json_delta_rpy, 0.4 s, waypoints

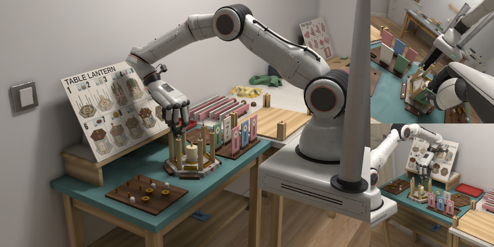R 609 10 130, -4 0 -100, -100 -1 4, 0, tips 22 55 177, 34 75 178, 9 76 178, -14 58 84, -30 57 77. Base. Camera -338 1160 720, 58 -73 -35, -79 -61 -3

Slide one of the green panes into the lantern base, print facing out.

{"arm": {"position": {"x": 0.3, "y": -0.4, "z": -8.8}, "rotation": {"roll": 0.1, "pitch": -0.2, "yaw": 0.0}, "thumb": {"thumb_x": 0.9, "thumb_y": 9.6, "thumb_z": -2.8}, "index": {"index_x": -1.3, "index_y": -4.6, "index_z": -1.6}, "middle": {"middle_x": 0.2, "middle_y": -4.5, "middle_z": -2.1}, "ring": {"ring_x": -0.1, "ring_y": 0.2, "ring_z": -0.1}, "little": {"little_x": 1.0, "little_y": -0.1, "little_z": 0.6}}}
